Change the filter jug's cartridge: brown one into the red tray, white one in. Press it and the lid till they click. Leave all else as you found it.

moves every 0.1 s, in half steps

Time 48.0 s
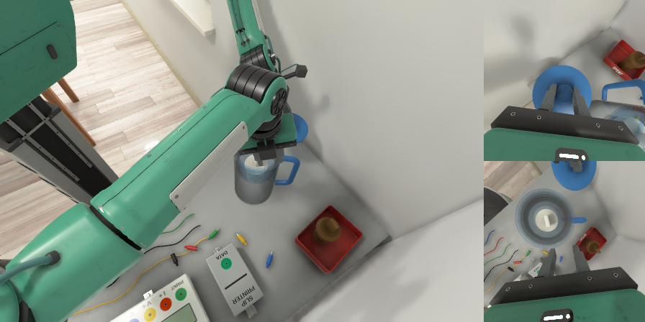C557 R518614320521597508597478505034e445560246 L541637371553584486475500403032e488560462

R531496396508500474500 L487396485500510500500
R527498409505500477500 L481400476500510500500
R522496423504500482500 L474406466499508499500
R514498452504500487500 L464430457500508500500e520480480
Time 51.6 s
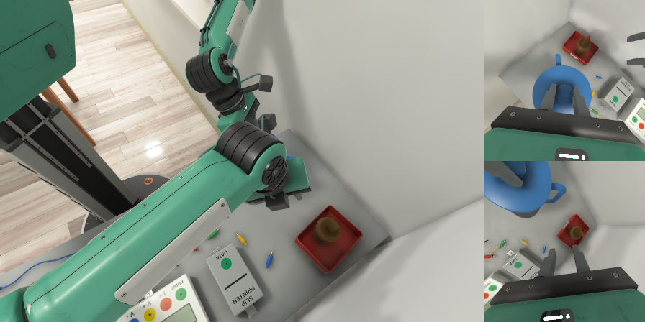C557 R526613297540591513591459503034e433563229 L515618336552583480464500407032e501563437

L497530500
L497536500
L497540500
L497542500
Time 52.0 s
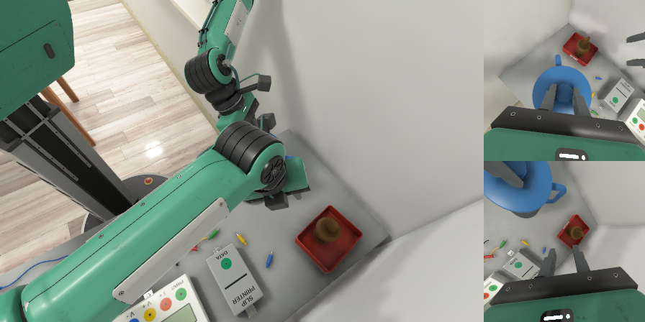C557 R525613297540591513591459503034e433563229 L515618336553582479464500407032e500564437

hold
hold
L497524500
L497506500
L496494499
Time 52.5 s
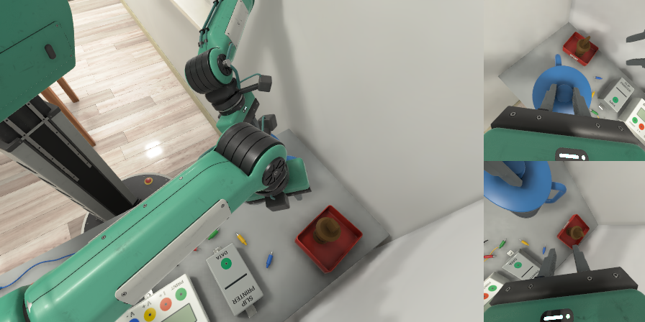C557 R526614297540591513591460503034e433563229 L515618336553582480464500407032e501563437

L496484499
L494484500500500500500
hold
hold
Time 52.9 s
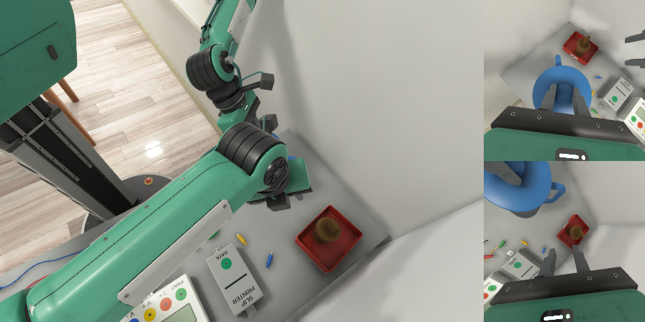C557 R526613297540591513591460503034e433563229 L515617336551584480464500407032e501562437

hold
hold
L497502500
L497506500
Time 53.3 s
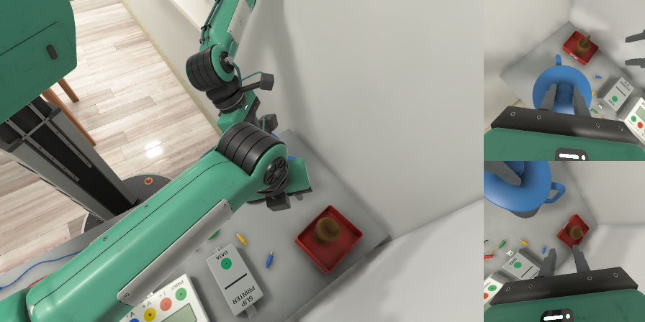C557 R526613297540591513591460503034e433563229 L515617336551584480464500407032e501563437

hold
L496500499500500500528
hold
hold
